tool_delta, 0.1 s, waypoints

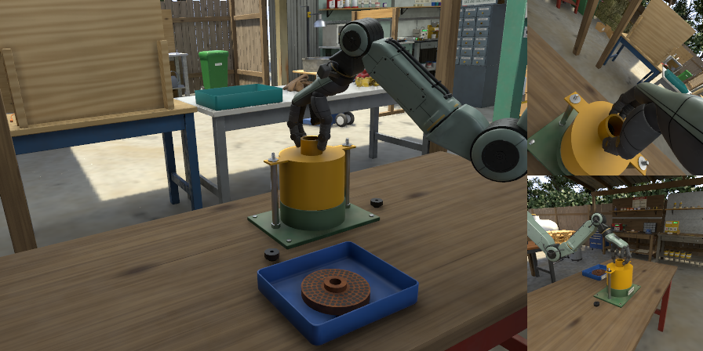R 101 255 1001, 0 100 0, -64 0 77, 42, tips 20 24 149, 32 85 150, 8 85 149, -14 52 68. Camera 459, -1 32 95, 100 4 0

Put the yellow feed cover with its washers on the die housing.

R500499501501500501486t500501500i500499500m500499500r500500500
